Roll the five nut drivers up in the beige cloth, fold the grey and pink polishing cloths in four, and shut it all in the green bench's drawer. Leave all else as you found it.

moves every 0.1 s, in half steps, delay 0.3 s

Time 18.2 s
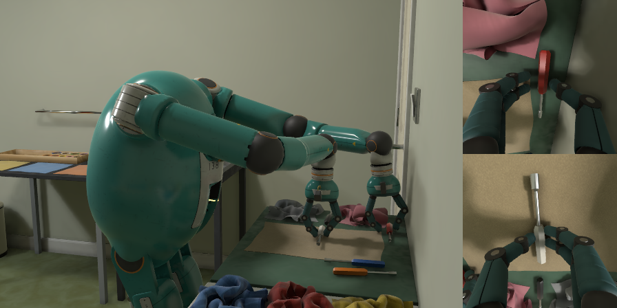C509 R562609592500600500404501527012t500485645i512514646m488515646e518543532 L611608602512599497595487472030t500524645i512477647m488477647e554547659

L500506500
L500508500
L500498500
hold
hold
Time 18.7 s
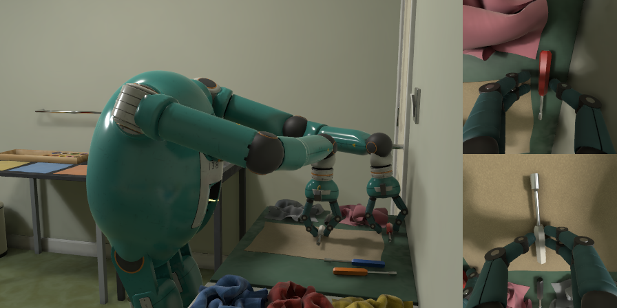C509 R562609592501600500404501527012t500485645i512514646m488515646e518543532 L611610602512599497595487472029t500524645i512477647m488478646e553547659

hold
hold
hold
L500498500500500504500t500496500i500504500m500504500
R500498500 L500500500500500506500t500496499i500503499m500503499
L500500500502500506500t500497500i500503500m500503500
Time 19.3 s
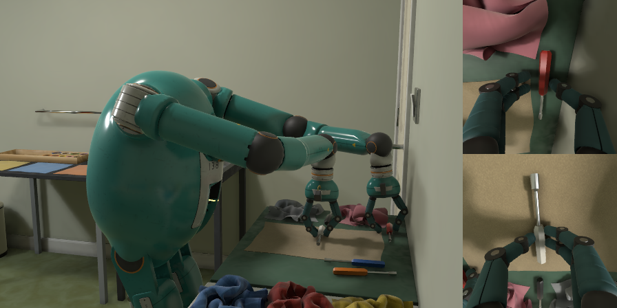C509 R562609592500600500404501527012t500485645i512514646m488515646e518543532 L611609602512599497595487472029t500524645i512477647m488477647e554547659

R500500500 L498502501503500507500t500496499i500503499m500503499
L498502501503500507500t500492497i500506498m500506498
R500502500 L498502501502500506500t500488496i500510497m500510497
R500502500 L500502500501500504500t500502501i500499501m500499501
Lt500506503
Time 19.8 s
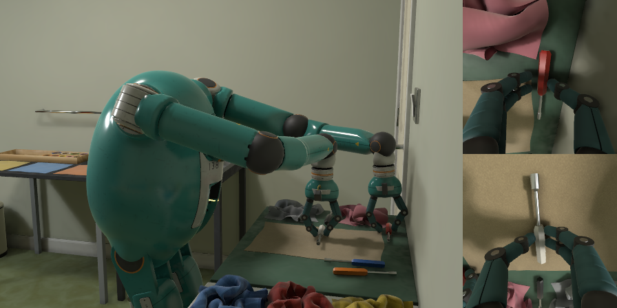C509 R562609592501600500404501527012t500485645i512514646m488515646e518543531 L611609603506600498596493472021t500519645i512481646m488481646e553545655

Lt500508503i500495502m500495502
Lt500504501m500497501
Lt500501500i500499500m500499500
hold
Rt500508497i500494498m500494498 Lt500494500i500506500m500506500
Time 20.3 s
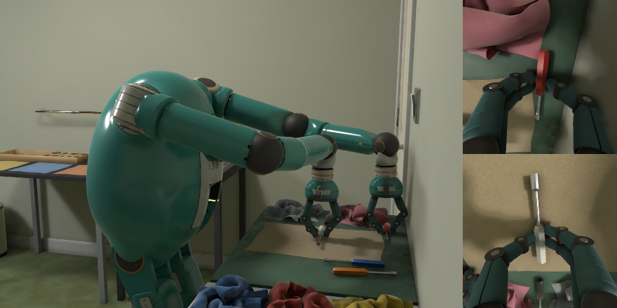C509 R562609592500600500404501527012t500485645i512514646m488515646e518543532 L610610603504600499596496472022t500520646i512481647m488481647e553544653

Rt500502500i500498500m500499500 Li500505500
Rt500499500i500501500m500501500 L500500500i500505500
Rt500498500i500502500m500503500 Lt500497500i500506500m500506500
Rt500497500i500504500m500504500 Lt500498499i500502499m500502499
Rt500495500i500506500m500505500 Lt500492497i500505498m500506498
